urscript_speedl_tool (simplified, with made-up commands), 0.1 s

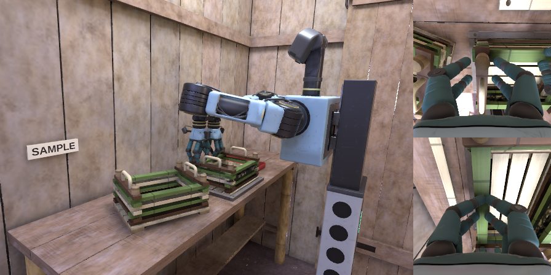R 39 321 1229, 0 100 0, 82 0 -57, 0, tips 19 -1 129, 19 12 131, -19 12 131, -19 -12 131. L -25 303 1103, 0 100 0, 56 0 83, 37, tips 19 27 131, 19 -27 131, -19 -27 131, -19 27 131. Base. Camera 437, 1 19 98, 100 -4 0

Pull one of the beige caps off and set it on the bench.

right: speedl(in_tool([0.000, 0.000, 0.000, 0.00, 0.00, 0.00]), a=5)
right: rq_move(254)
right: set_thumb([0.000, 0.029, -0.022])
right: set_index([0.000, -0.040, -0.041])
right: set_middle([0.000, -0.040, -0.040])
right: set_ring([0.000, 0.030, -0.040])
left: speedl(in_tool([0.000, 0.000, 0.000, 0.00, 0.00, 0.00]), a=5)
left: rq_move(181)
left: set_thumb([0.000, -0.032, -0.010])
left: set_index([0.000, 0.042, -0.011])
left: set_middle([0.000, 0.042, -0.011])
left: set_ring([0.000, -0.042, -0.011])
set_base([0.000, 0.000, 0.00])
